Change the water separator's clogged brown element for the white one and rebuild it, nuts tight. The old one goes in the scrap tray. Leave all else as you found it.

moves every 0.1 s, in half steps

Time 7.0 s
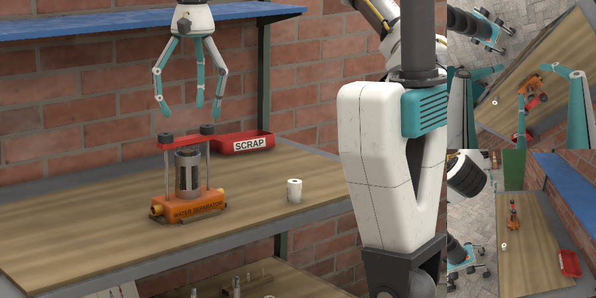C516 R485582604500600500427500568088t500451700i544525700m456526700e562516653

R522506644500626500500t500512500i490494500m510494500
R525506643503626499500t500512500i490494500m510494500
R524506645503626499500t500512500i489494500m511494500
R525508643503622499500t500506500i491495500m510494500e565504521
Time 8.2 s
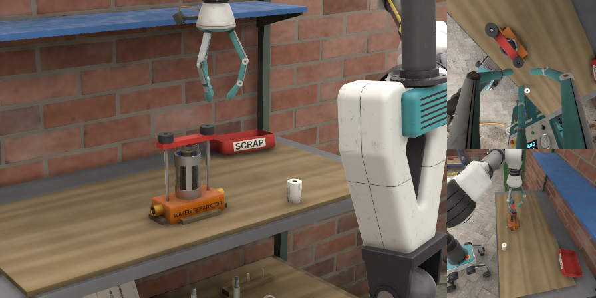C516 R494587658500600500551500586045t500471700i525514700m475514700e585519663

R501498496
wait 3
R500496494
hold
hold
R500496494
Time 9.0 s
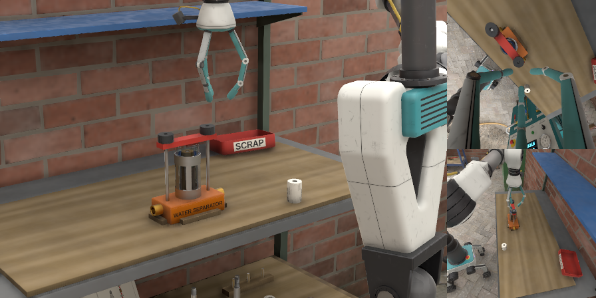C516 R494587658500600500551500586045t500471700i525514700m475514700e585519663

hold
hold
R496510494500508500500
R488524491500518500500
R483538489499530502500
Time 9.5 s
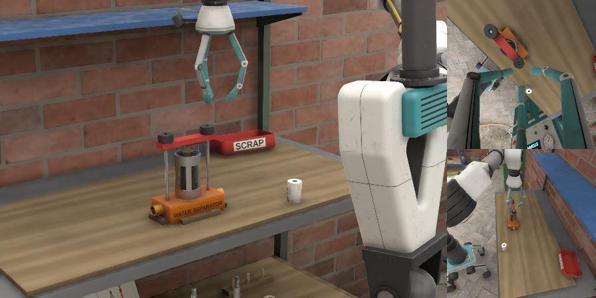C516 R493589657500600500555500583045t500471700i525514700m475514700e584519663

R479544487499538502500
R477548487499542502500e481504499
R477550489500540500500
R482552491500528500500
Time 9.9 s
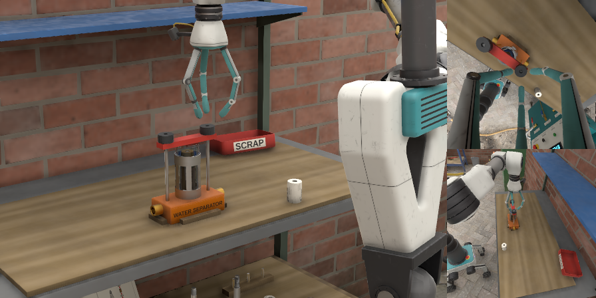C516 R489597656500600499572500569045t500471700i525514700m475514700e581520663

R490550494502516501500
R500544496
R501532496
R501518496
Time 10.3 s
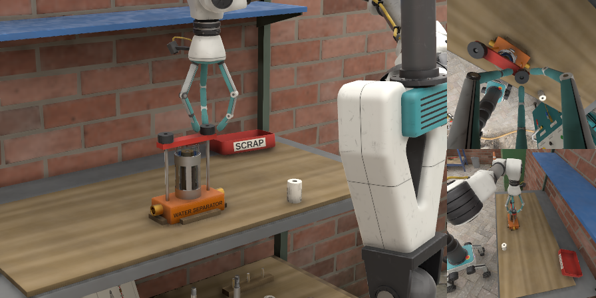C516 R488604656500600500575500566045t500471700i525514700m475514700e580522664

hold
hold
Rt500504500i497498500m503498500
Rt500509500i492496500m508496500
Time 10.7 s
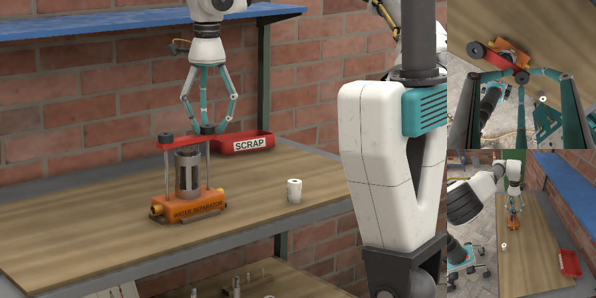C516 R488605655500600500575500566041t500474700i523513700m477513700e580522664

Rt500502499i498499499m502499499
Rt500507498i491495497m509495497
Rt500512496i484491495m515491495
Rt500518495i478487493m521488493
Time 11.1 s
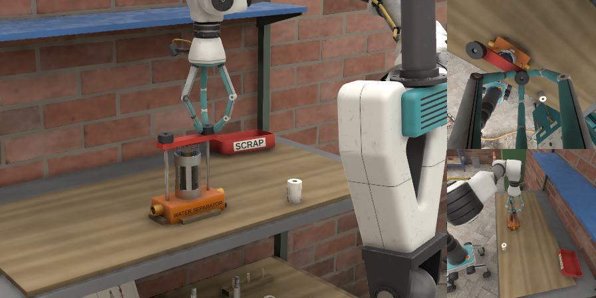C516 R488605656500600500575500566028t500480698i518511699m483510698e580522664

Rt500513496i482490494m517490494
hold
Rt500512497
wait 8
R501498498
R501498498500496500500
R501498498500474500500
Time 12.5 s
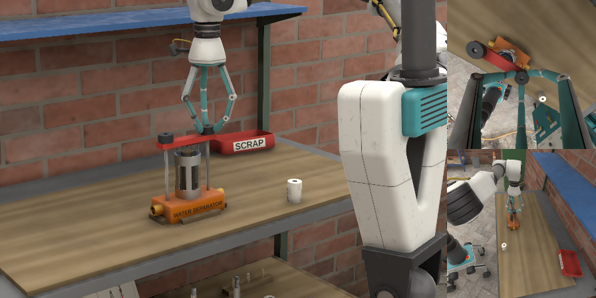C516 R488605656500600500574500567028t500480698i518511699m483510698e580522664

R501498498500446500500
R501498498500408500500t500510497i486491495m514494496e502522512
R501498498500378500500i487490495
R501498498500358500500
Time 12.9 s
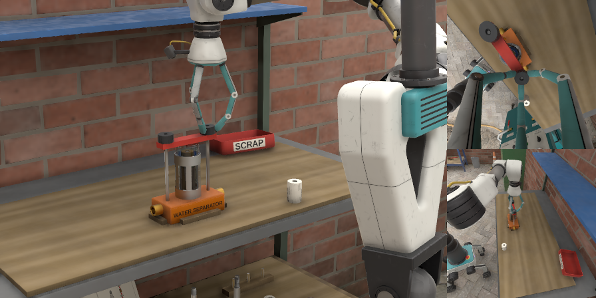C516 R488605656500600500533500595028t500480698i518511699m482509699e580525666

R499498497500350500500e500536517
R499498497500346500500
R499498497500346500500i485489495m516494495e497528512
R499498497500344500500t500512497i484488494m519493494
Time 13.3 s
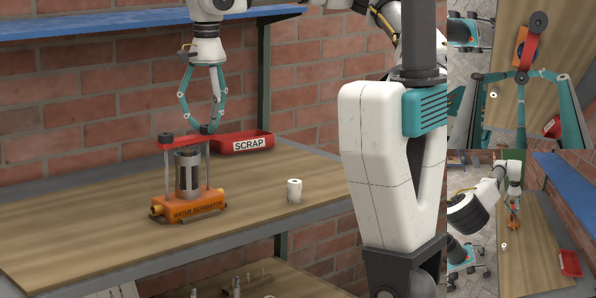C516 R488605656500600499451501587028t500480698i518511699m482510699e579530668

R499496497500346500500t500514496i482487493m521492493
R500498496500346500500t500515495i481486492m522491492e497532512
R500498496500346500500
R500498496500344500500m521491493e499524508
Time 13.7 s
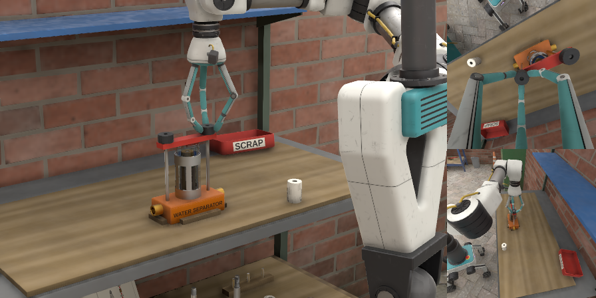C516 R488605656501600500402501519027t500480698i518511699m483510699e579535670

R500496496500344500500
R500496496500344500500
R500498496500346500500e497524507
R500498494500346500500
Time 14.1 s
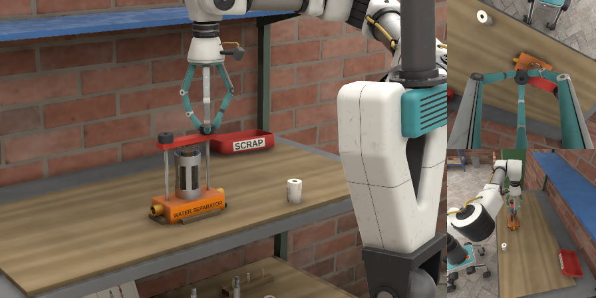C516 R488605656501600500422500438027t500480698i518511699m483510699e578539671

R500496494500346500500
R500496494500344500500e499528508
R501498496500344500500
R502498494500344500500e500524506
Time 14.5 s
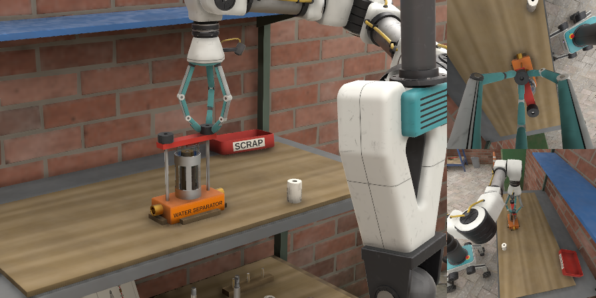C516 R488605656500600500496500400027t500480698i518510699m483509699e578543672

R502498494500346500500
R501496496500346500500e500518504
R501496496500346500500
R501496496499344502500e504520506
